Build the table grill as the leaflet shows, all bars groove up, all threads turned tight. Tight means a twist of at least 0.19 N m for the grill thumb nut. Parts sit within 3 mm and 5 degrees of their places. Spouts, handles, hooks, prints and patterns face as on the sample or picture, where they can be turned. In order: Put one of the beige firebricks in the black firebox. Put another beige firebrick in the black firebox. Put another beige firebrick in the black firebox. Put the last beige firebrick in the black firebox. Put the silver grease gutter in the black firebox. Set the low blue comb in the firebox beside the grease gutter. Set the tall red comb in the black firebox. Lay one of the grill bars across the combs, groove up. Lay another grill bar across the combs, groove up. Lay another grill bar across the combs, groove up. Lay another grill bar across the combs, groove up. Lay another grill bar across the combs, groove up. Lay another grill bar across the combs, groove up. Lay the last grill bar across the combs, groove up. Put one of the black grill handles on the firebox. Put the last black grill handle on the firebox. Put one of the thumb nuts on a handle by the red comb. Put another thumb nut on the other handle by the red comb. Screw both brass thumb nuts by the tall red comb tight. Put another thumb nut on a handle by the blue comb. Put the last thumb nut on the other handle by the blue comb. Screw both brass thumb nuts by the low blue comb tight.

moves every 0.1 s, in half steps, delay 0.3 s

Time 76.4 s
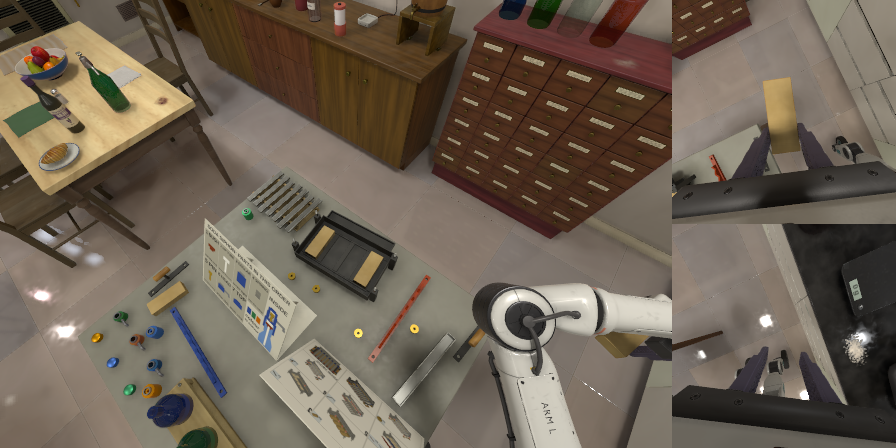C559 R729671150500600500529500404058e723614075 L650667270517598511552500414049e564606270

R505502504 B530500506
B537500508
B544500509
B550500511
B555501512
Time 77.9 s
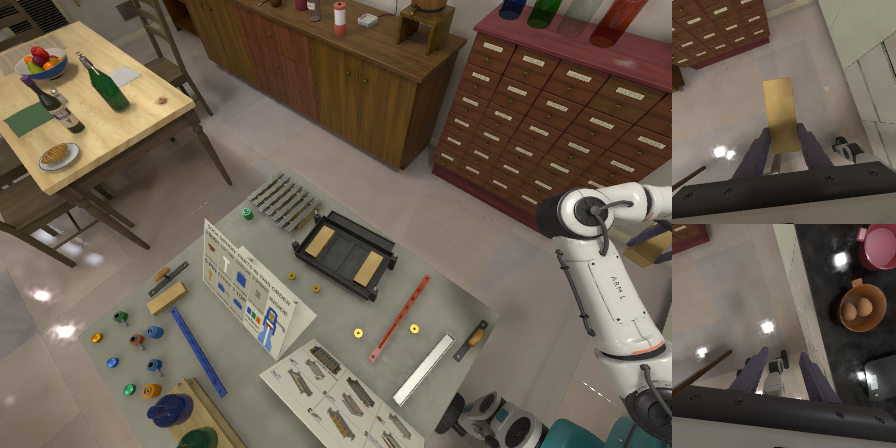C559 R782671213500600500539500408058e785614138 L691666323517598513561500421049e605606314

B559500513
B554500512
B548501510
B542501509
B535500508
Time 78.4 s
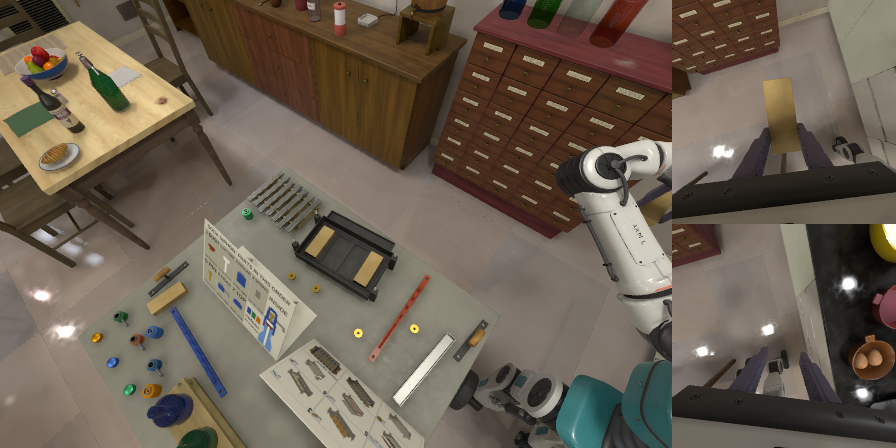C559 R805671245500600500544500410058e812614171 L708667350516598513565500424049e623606336

B527500506
L499496498502500499500 B520500504
B512500503
B505500502
B503500505
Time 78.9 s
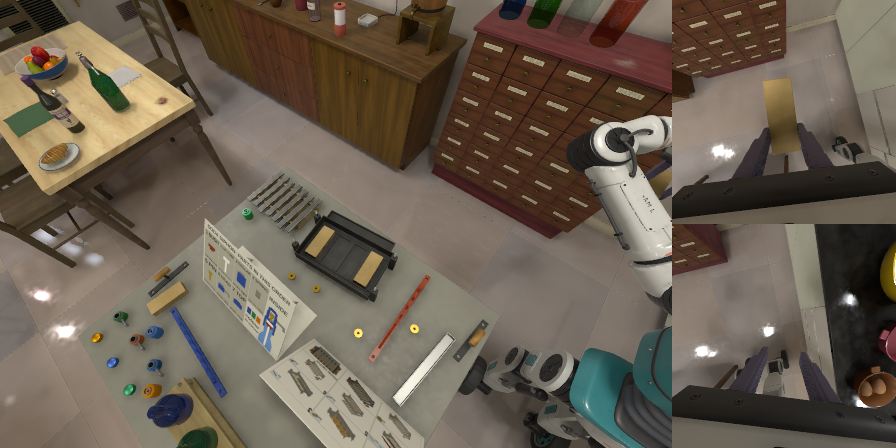C559 R819671266500600500547500412058e828614192 L718667367515598514568500426049e633606350

B508500513
B514500524
B520501534
L498500501 B526501542
R498500501 B531501549
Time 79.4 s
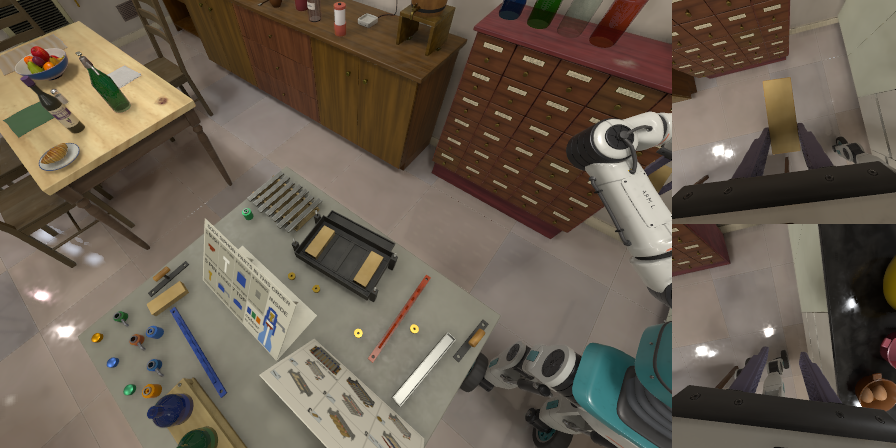C559 R820671271500600500549500413058e832614198 L718666370515598515569500428049e633606352

B534501557
B538502563
R498500501 B541503569
R499500503 L498500501 B544503573
R499500503 B546503577
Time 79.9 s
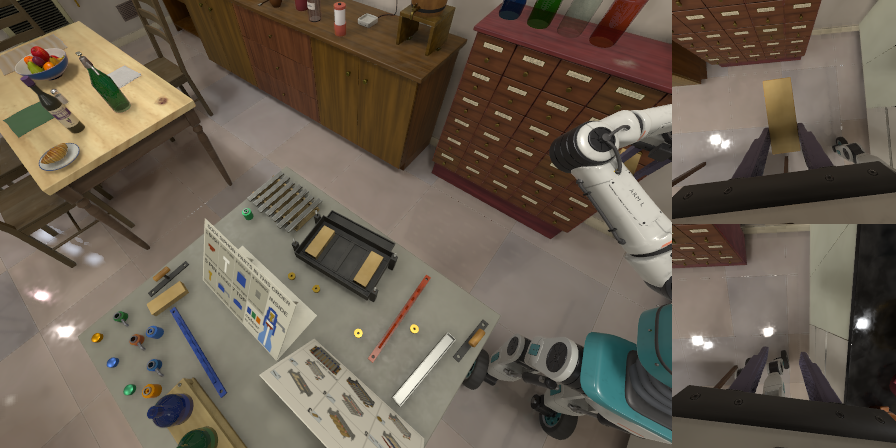C559 R822671303500600500563500422058e845614232 L704666383513598517580500440049e623607351

B547504579
B548504581
B548504581
B547503580
B545503577
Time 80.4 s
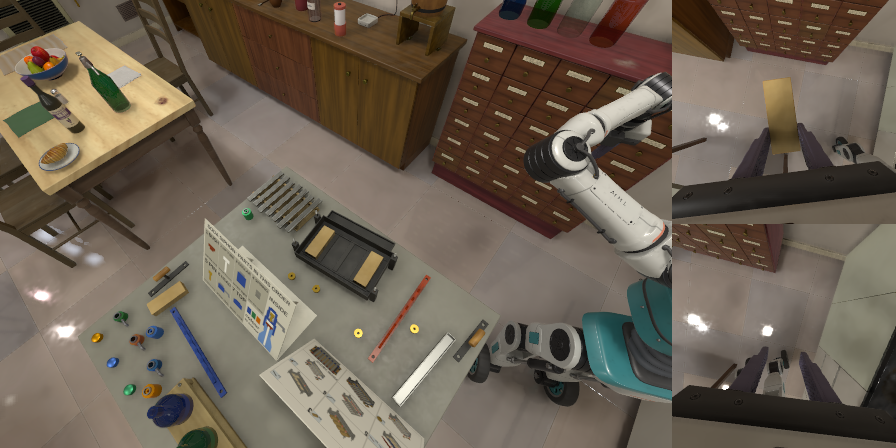C559 R812671354500600500582500443058e854614293 L676666398507598520594500465049e607607345

B544503574
B542503569
B538503564
B534502558
B530501551
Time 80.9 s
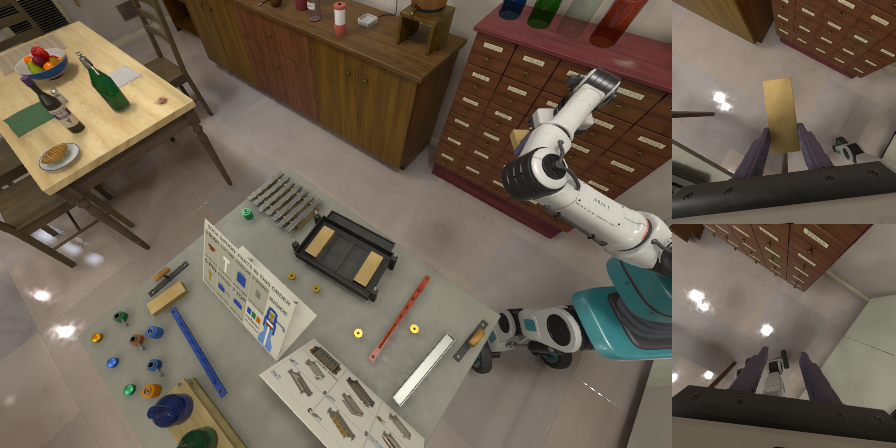C559 R786671403500600500595500470058e844613357 L643666405501598521600500494049e593607333

B526501543
R502500499 B521501535
B515500526
L503496499 B509500516
R505498498 L504496501 B504500507
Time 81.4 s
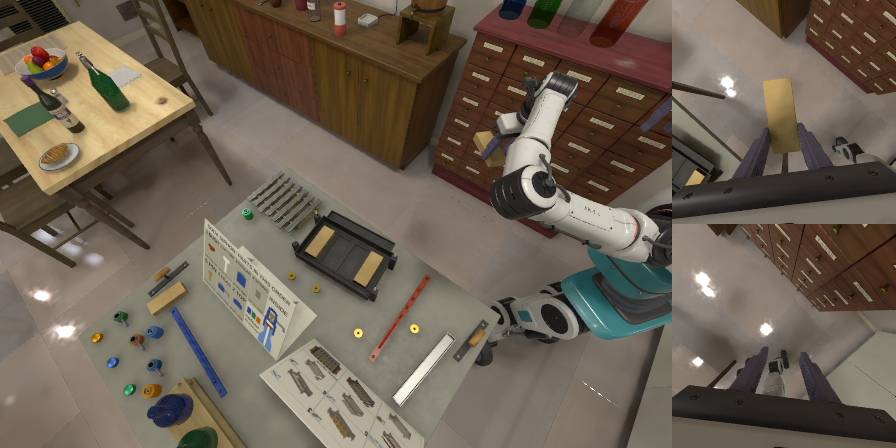C559 R759671432500600500600500490058e826613399 L619667404497598521599500515049e585607324

hold
hold
hold
hold
hold
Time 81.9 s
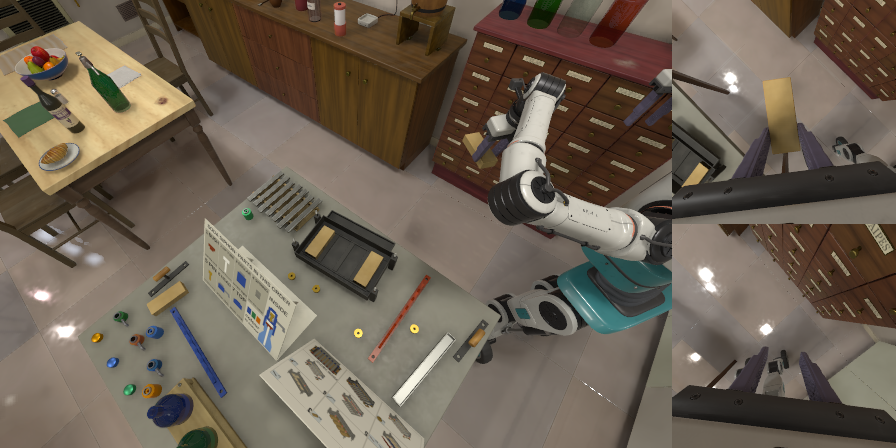C559 R751671438500600500600500496058e820614409 L613666403496598521598500521049e584606321

B508500510
B521500526
B532501540
L494504504 B535502544
R497500501 L498500499 B528501535
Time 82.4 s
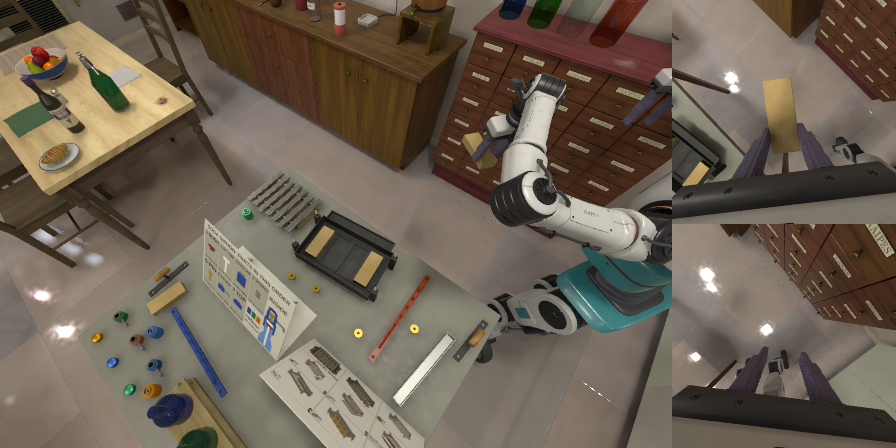C559 R749671440500600501600500498058e819614411 L611666402495598521597500523049e584606321

B514500518
L505494498 B506500506
R506498497 L505494498 B508500506
B517500512
B526501519
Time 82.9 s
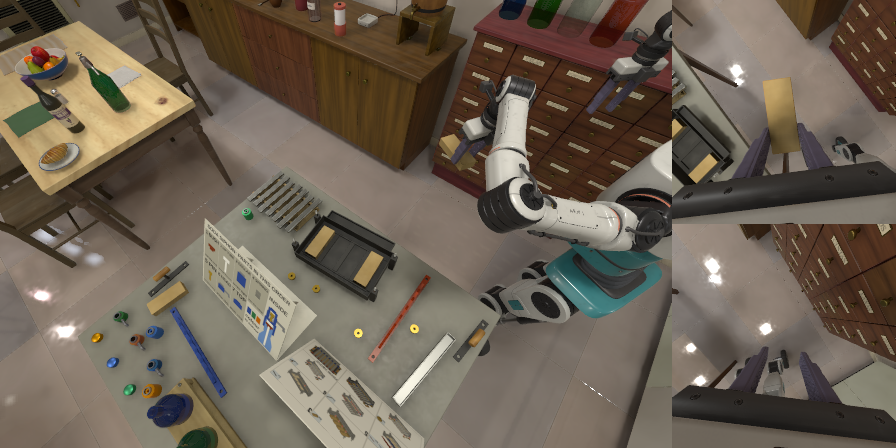C559 R729671457500600500600500509058e801614436 L596667402493598520594500534049e579607317

R496502503 B534501526
B541501531
B548501536
B554502540
L497500501 B558502544
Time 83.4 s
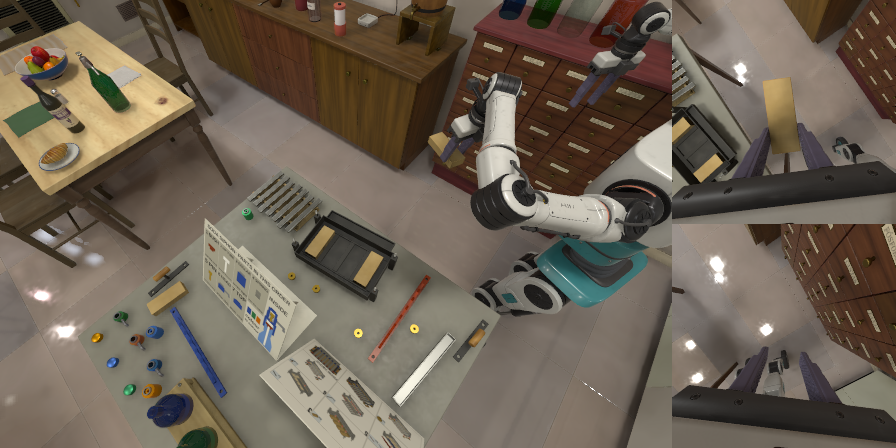C559 R715671468500600500599500516058e790614450 L586666405492598520592500540049e575607319

B562503547
L500498497 B566503550
B568503551
B570503553
B571504553
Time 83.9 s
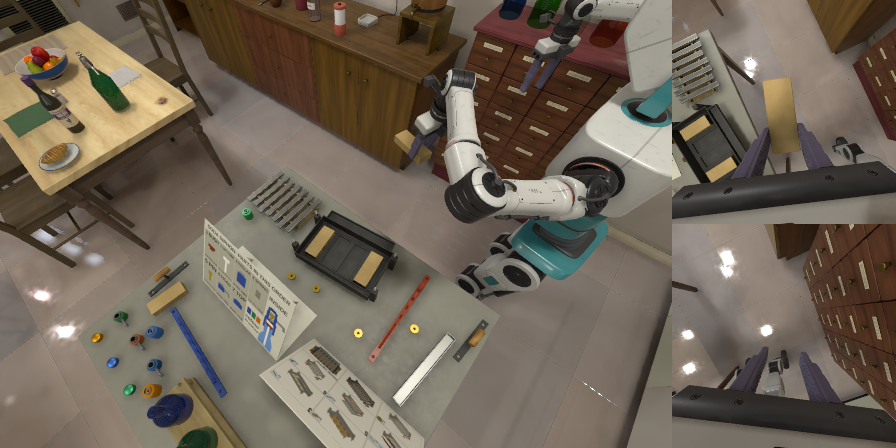C559 R677671493500600500595500532058e756614487 L560666411488598518584500555049e564607323

R499500499 B571504553
B569504552
B567503551
B564503549
B561503546
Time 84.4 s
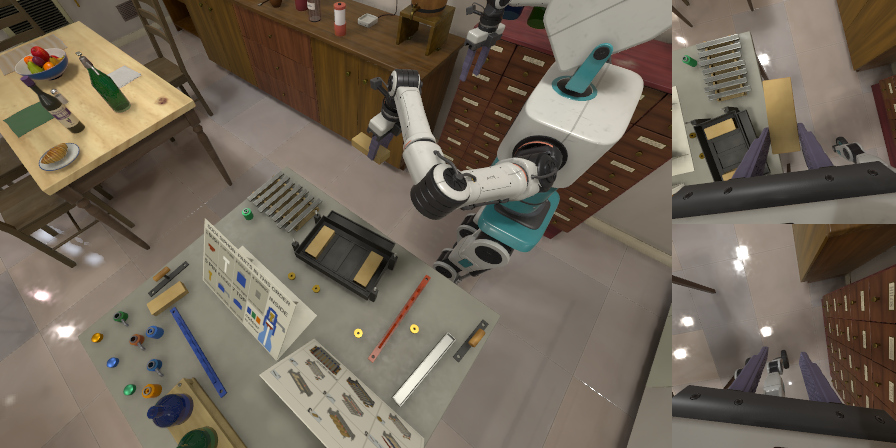C559 R624671516500600500586500550058e704614525 L527666411485598515571500570049e548607326

B556502543
B551502539
B545501534
B538501529
L501498502 B531501524
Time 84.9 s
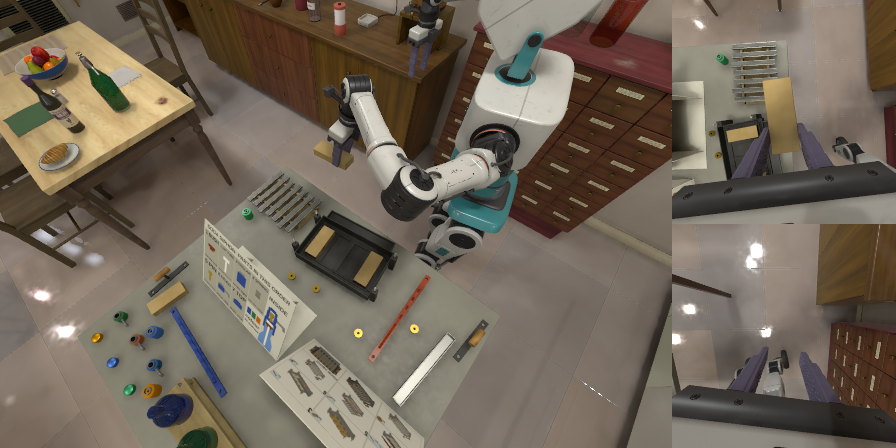C559 R576671526500600500576500565058e651614549 L498667406483598512558500582049e534607326

R504498500 B524501518
B516500512
L503496501 B508500506
B502500506
B499500515
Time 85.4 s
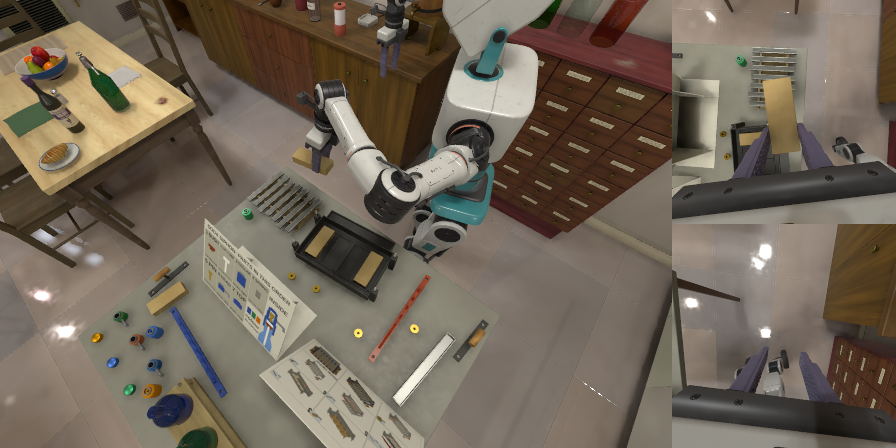C559 R550671528500600500570500572058e619614559 L484667401482598511550500587049e526607325

B499500531
R497500499 L499500496 B500500546
L499500496 B501500558
L501498497 B501500565
B500500570
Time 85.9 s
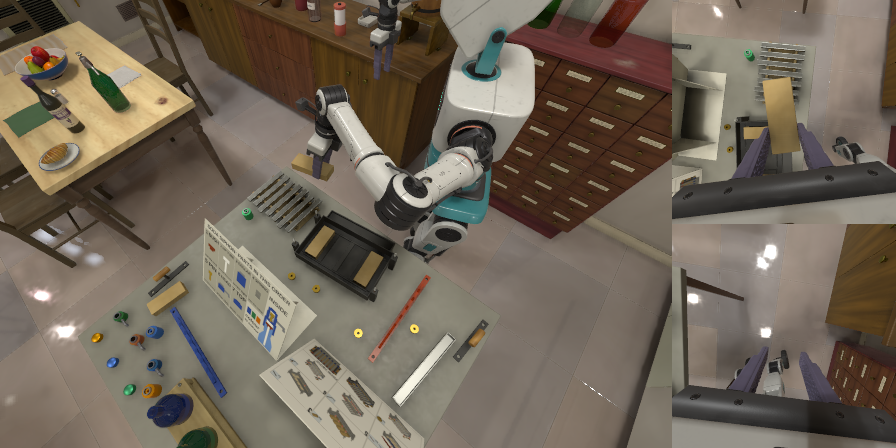C559 R542671523500600500565500576058e610614560 L485666392481598509544500590049e530606321

B500499570
R500500498 B500499567
R500500500 B500500560
B500501549
B500500536
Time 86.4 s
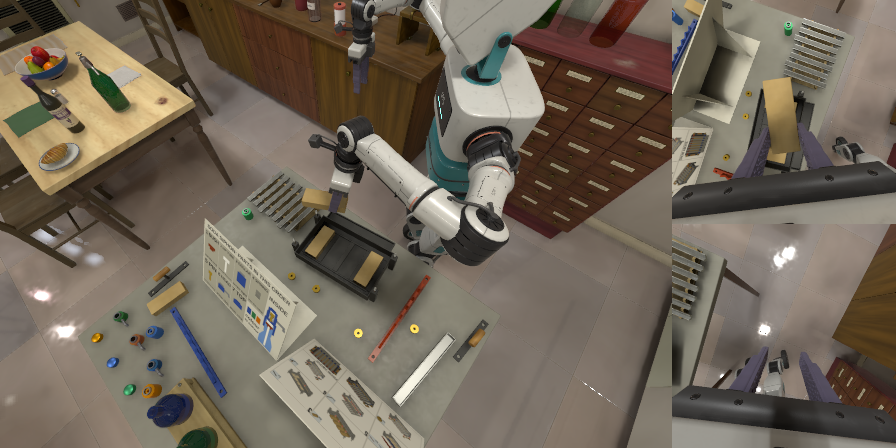C559 R519671502500600500543500590058e577614555 L497666361479598505520500598049e558607303

R502500502 L500498502 B500500521
hold
R502500504 L498498504
hold
R500500500
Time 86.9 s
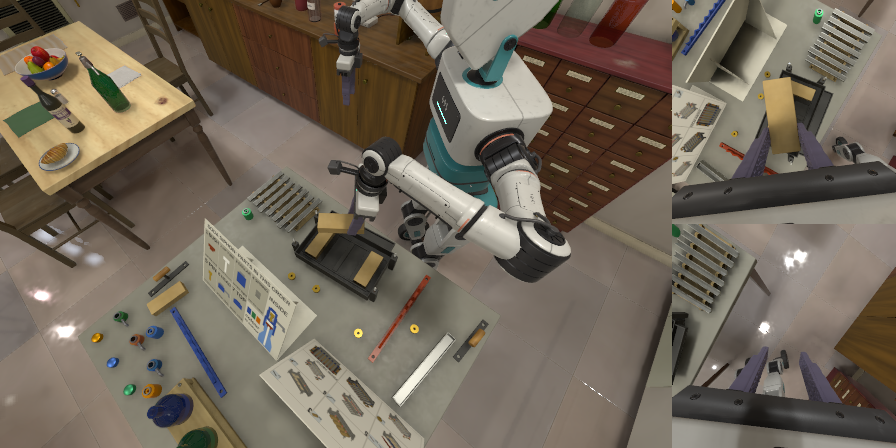C559 R509671488500600500530500595058e556614547 L508666345479598501505500600049e579607296

hold
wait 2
L502510502500494500500
L502524502498486500500
L504540504498476500500
L506552506498470498500
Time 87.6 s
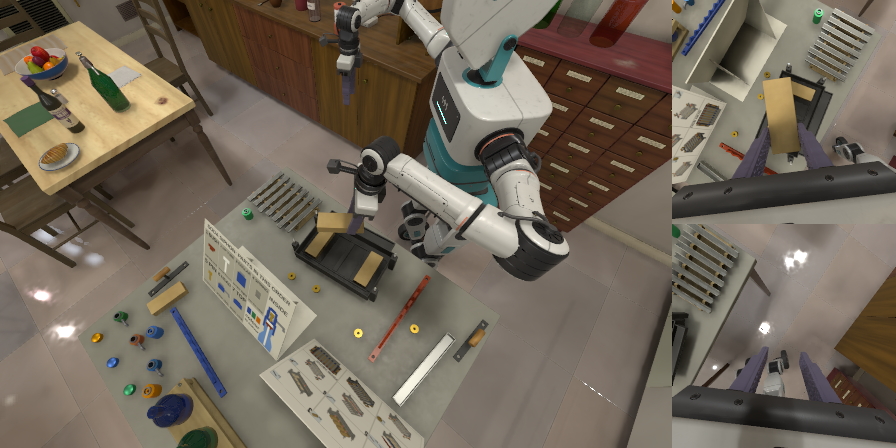C559 R510671488500600500530500595058e556614547 L507666346479598501506500600049e579607296

L506558506498468498500
L506560506498466498500
L506560506498464498500e473498514
L506560506498464498500
L506560506498464498500
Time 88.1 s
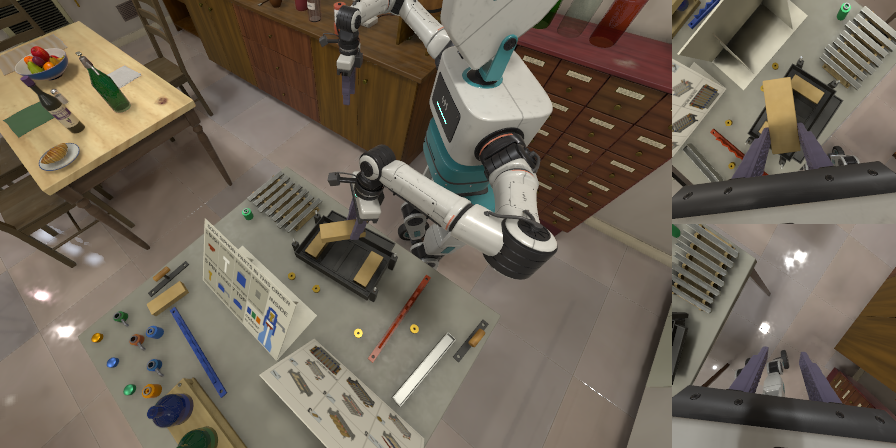C559 R510671488500600500530500595058e556614547 L508678347481598495483502599049e574608297

L508562507498464498500e465518515
L506560506498466498500e463528515
L505560508498466498500e463528515
L507560509496464500500
L508560507496464500500
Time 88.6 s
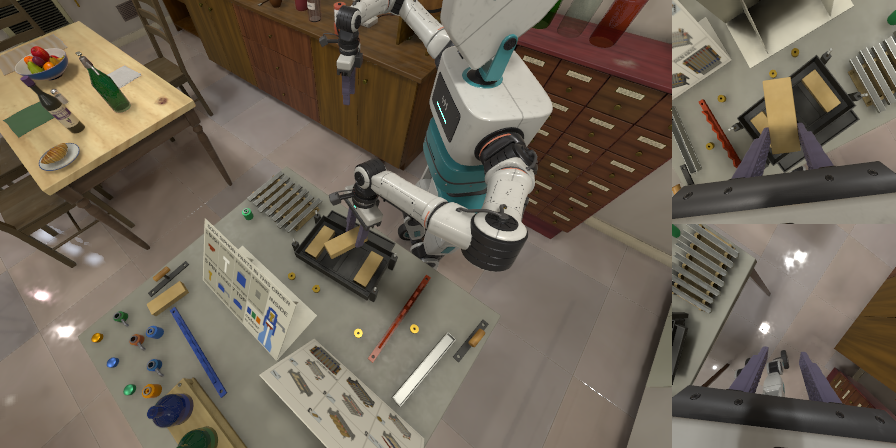C559 R510671488500600500530500595058e556614547 L510696348487598487451505587049e566609302

L506558506498466498500
L506554506498468498500
L506540506498476500500
L504526504498484500500
L502512502500492500500
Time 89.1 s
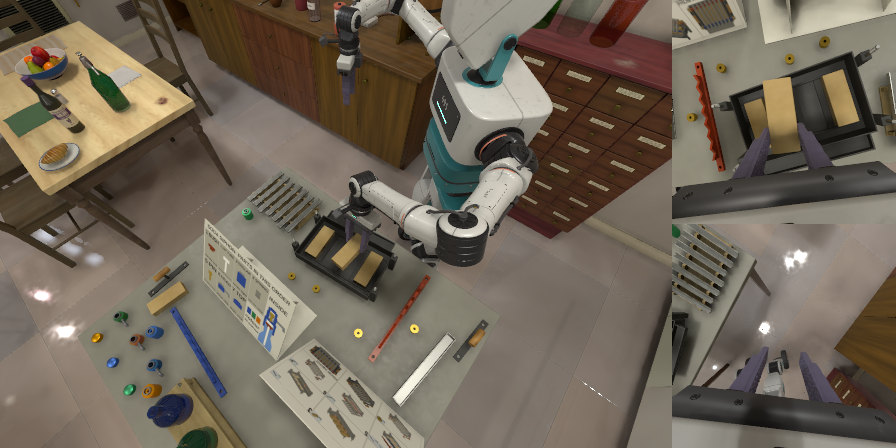C559 R510671489500600500530500595058e556614547 L511713350494598482425508566049e556616307

L500502500500498500500
L500498500
hold
hold
hold
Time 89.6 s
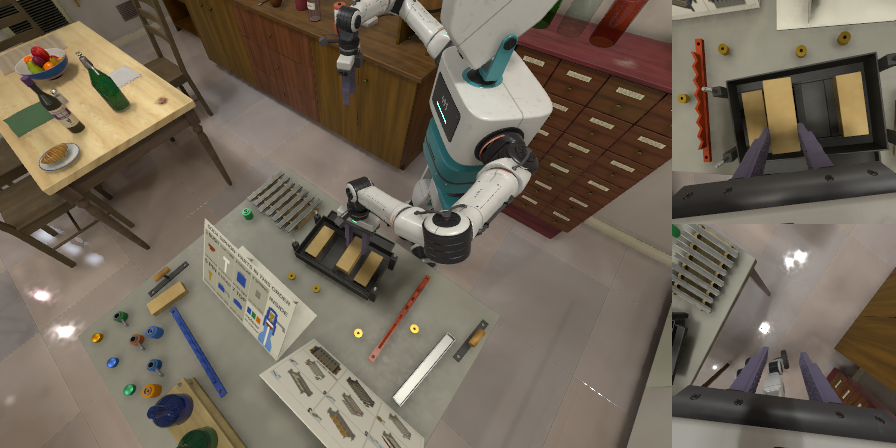C559 R510671488500600500530500595058e556614547 L512719351498598480417509555049e552620309

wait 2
L500514504506498494500
L499528508511496491500
L500534504508498495500
L500532502
L502518500
hold
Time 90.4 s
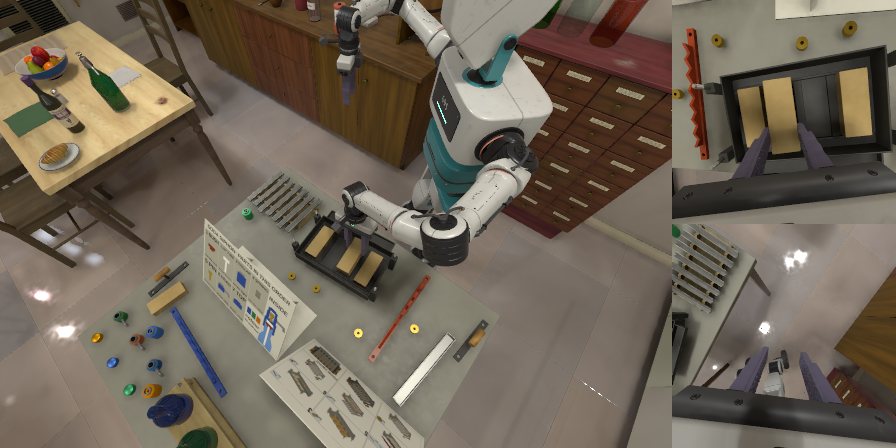C559 R510671488500600500530500595058e556614547 L512724352503599485417510554049e551622309

hold
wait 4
L498504500
L498510500
L500512500
L500512500
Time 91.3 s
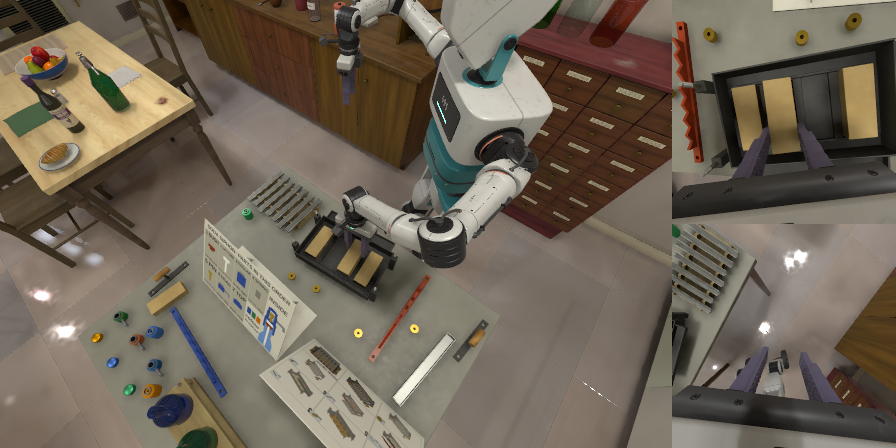C559 R510671488500600500530500595058e556614547 L512727352502599486417510555049e551624309

L496510498
L494508498
L494510498504498506500e511516487
L500514498505498512500e520520479
L502514498505500512500e522520478
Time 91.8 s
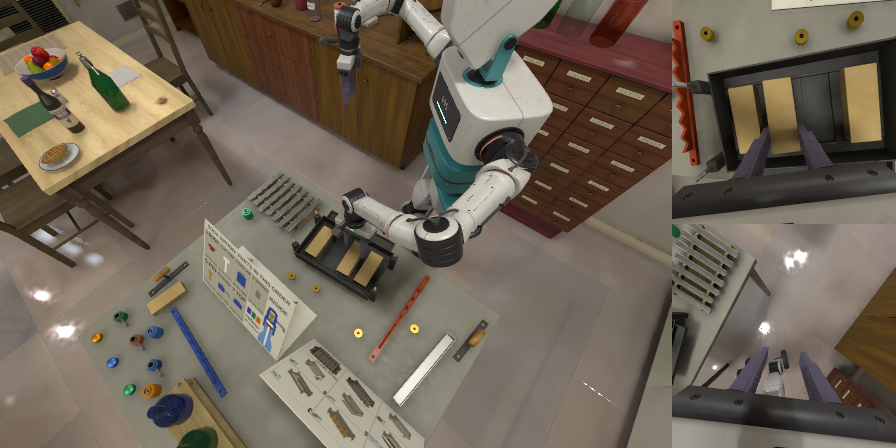C559 R510671489500600500530500595058e556614547 L512730352502599485417510555049e550626310

L502512498506500506500e520518479
L502510498504500500500
hold
L502508498502500496500
hold
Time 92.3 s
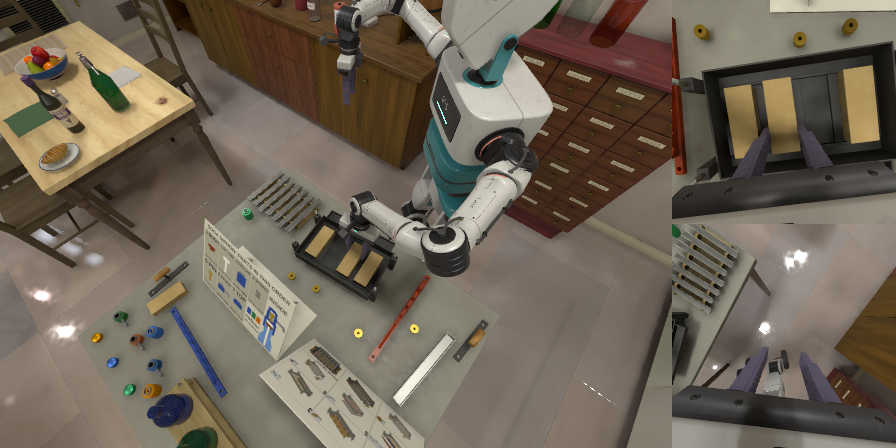C559 R510671489500600500530500595058e556613547 L512732352492599487416500554049e554629306

L502506498
L502498498
L502490498
L500484500
L498480500
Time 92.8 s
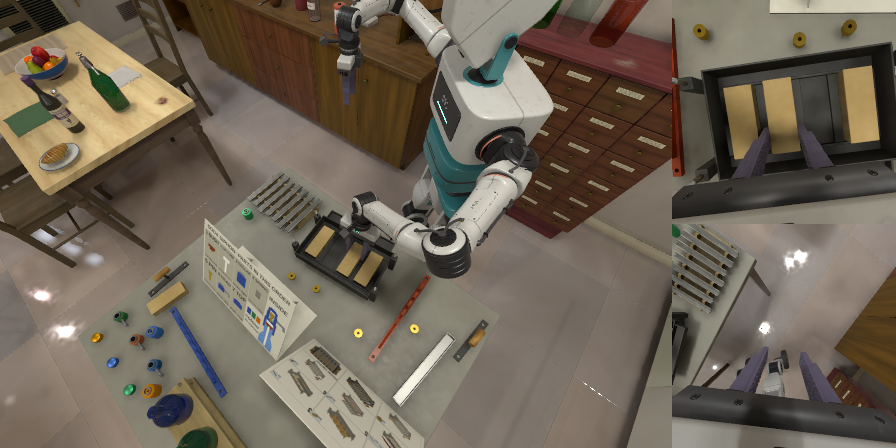C559 R510671489500600500530500595058e556613547 L512732352491599487416500554049e554630306

L500486500
L500494500
hold
hold
hold
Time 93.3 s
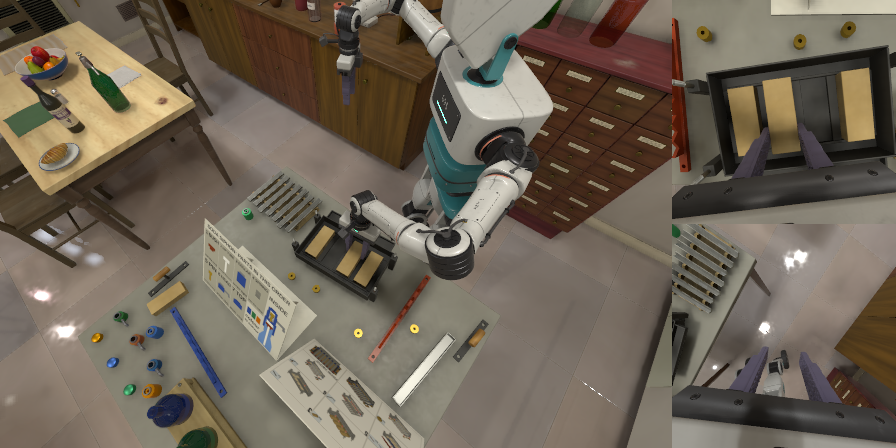C559 R510671489500600500530500595058e556613547 L512729352493599488416501554049e555629305

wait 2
L502494502494500498500
L504490504490502495500
L502488506488502493500
L502490504488500493500
hold
L500496500
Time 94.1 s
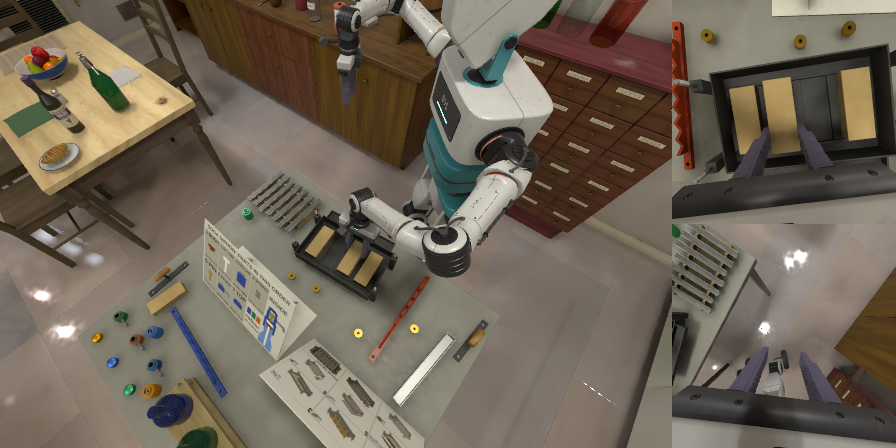C559 R510671488500600500530500595058e556613547 L512728352495599485416504555049e553628307

hold
hold
hold
hold
hold
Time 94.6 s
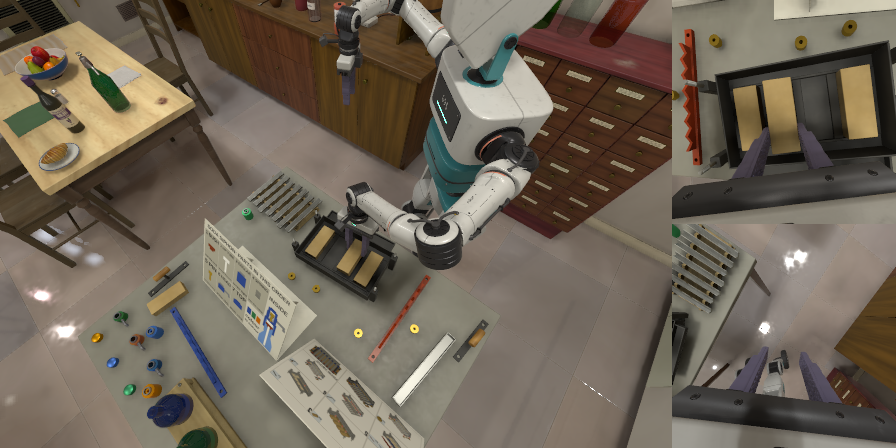C559 R510671488500600500530500595058e556613547 L512727353498598480417509554049e550627310

L500504500
L500510500
L500514500
L500514500
L496510500
L492504497
L494506498499502508500
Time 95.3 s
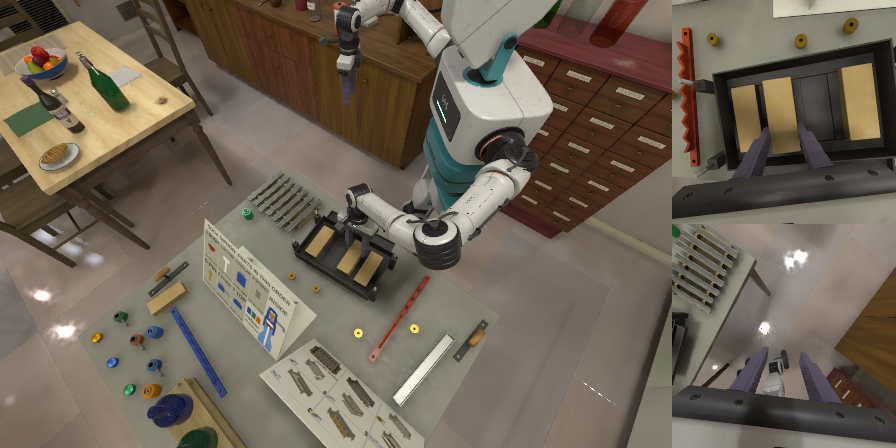C559 R510671488500600500530500595058e556613547 L512729353498598480417509555049e550628310

L500510500503502514500
L502510500503502514500
L504508502503500510500
L502504502502500506500
hold
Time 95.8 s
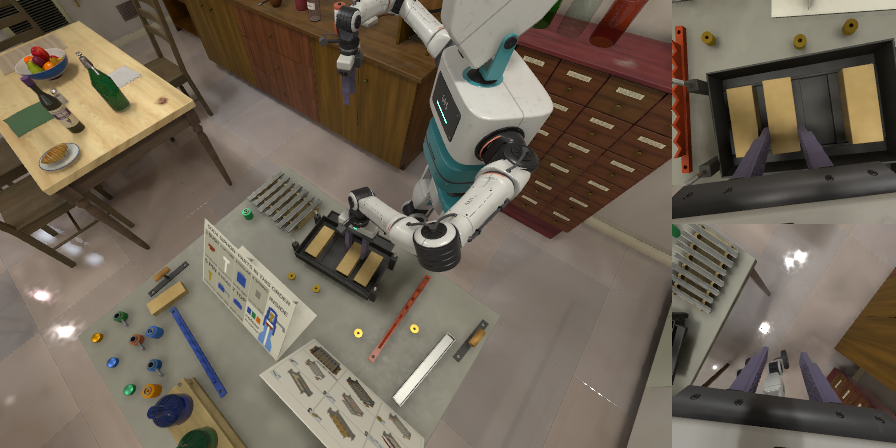C559 R510671488500600500530500595058e556613547 L512732352493598481416505555049e551630309

hold
L500500500500500500510
L500500500500500500509
hold
hold
hold
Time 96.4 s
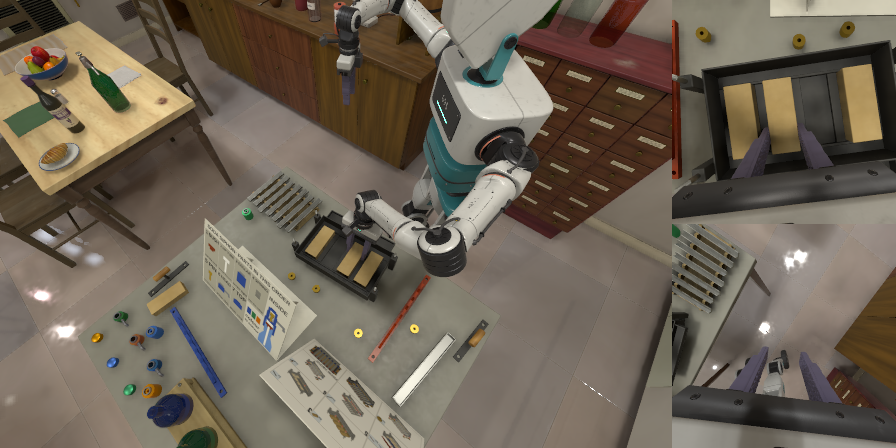C559 R510671489500600500530500595058e556613547 L512733352488598483416500555049e552631307

hold
L502496500
L502480500e502484500
L500460500
L500440498
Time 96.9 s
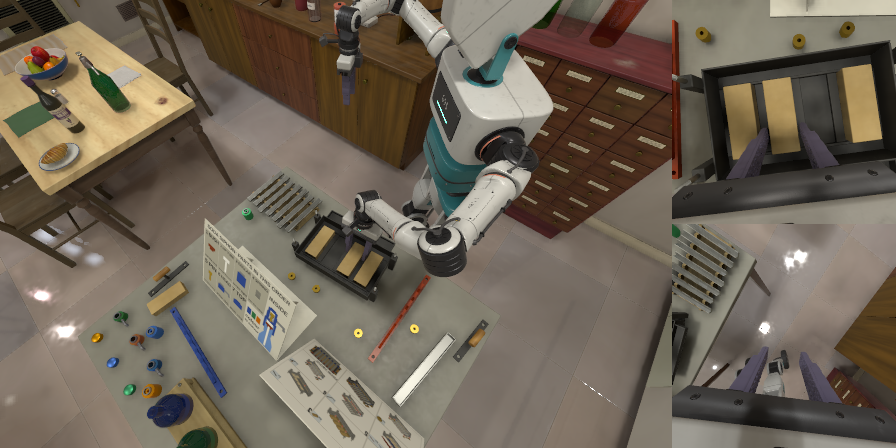C559 R510671488500600500530500595058e556613547 L512733352488598482416500555058e552631307

L500426496
L501412490
L501402486e533454482
L501396484
L501394484
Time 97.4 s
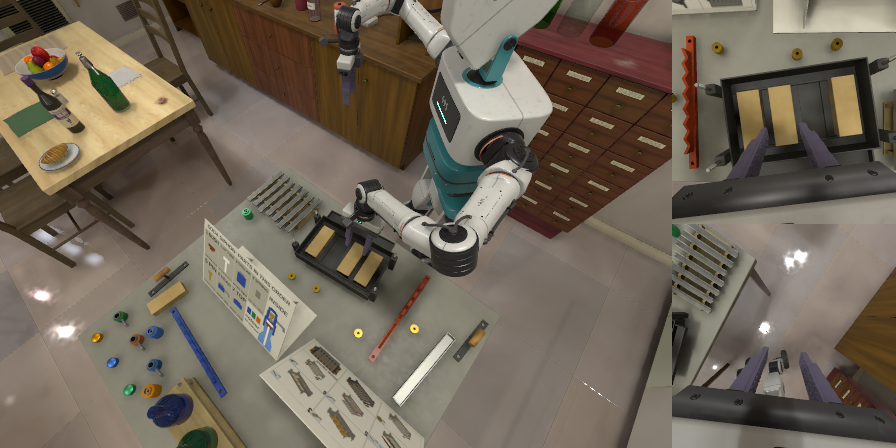C559 R510671488500600500530500595058e556614547 L512718352488598483416499555058e556624305

L501396484
L499396484
L499400484e524464498
L501406484
L501426488
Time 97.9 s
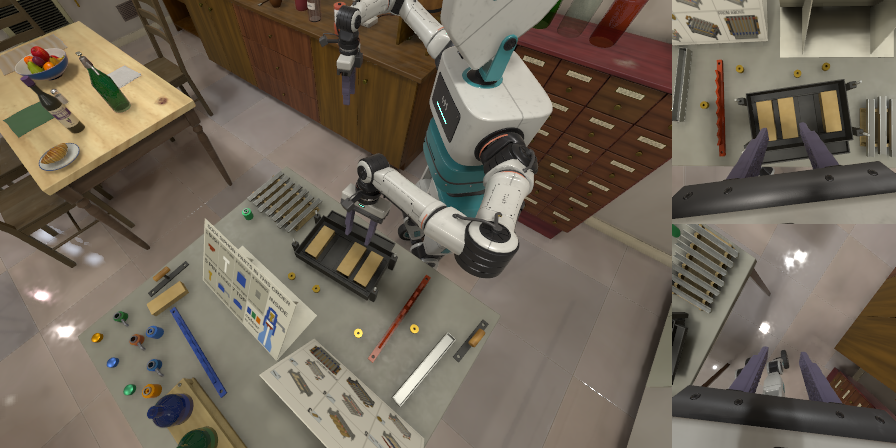C559 R510671488500600500530500595058e556614547 L512690348488598483416499555058e565614300

L501450492
L500476496
hold
hold
hold
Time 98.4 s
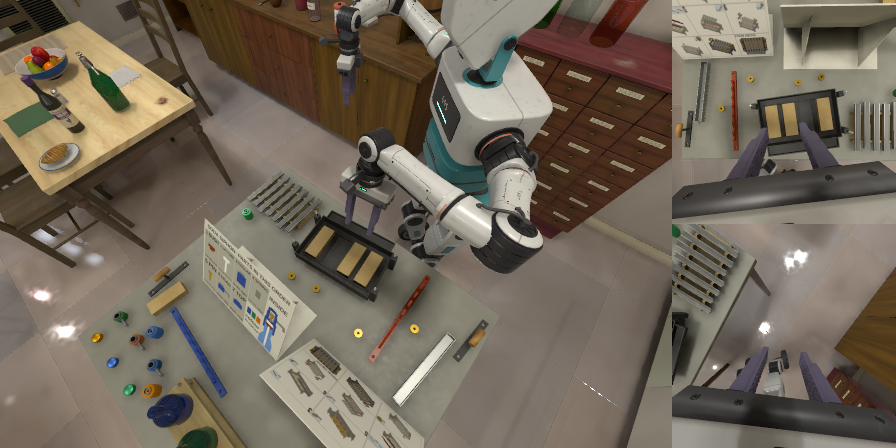C559 R510671488500600500530500595058e556614547 L513670344488598483416499555058e570607300

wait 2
B500500495
B500500486
B500500476
R500500502 L498500502 B500500466
L498500502500502500500 B500500457
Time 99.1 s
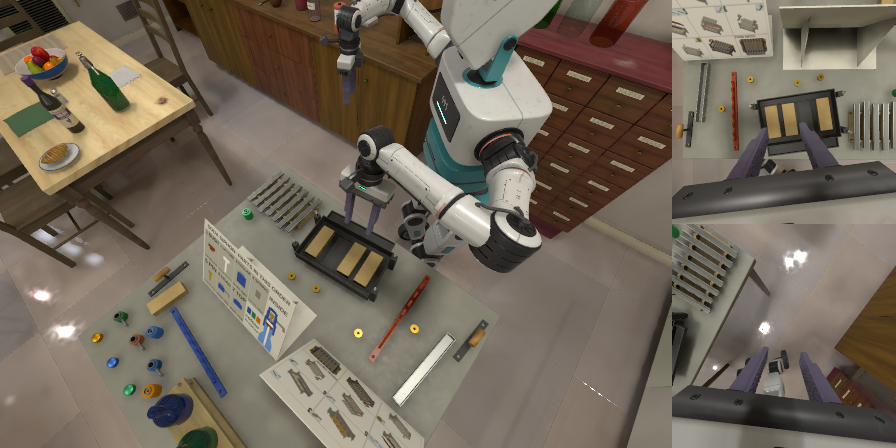C559 R510671489500600500531500595058e557614547 L512670345488598483417500556058e570607300

R502500502 B500500449
B500500442
L500500502 B500500435
B500500430
B500500426
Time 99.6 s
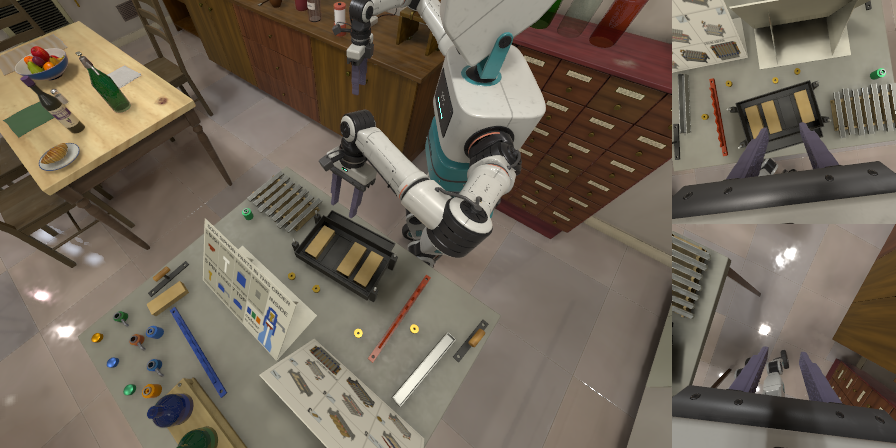C559 R522671505500600500546500589058e574614554 L501670362485598485427500568058e553607307

B500500422
R501500502 B500500420
B500500420
B500500421
B500500423
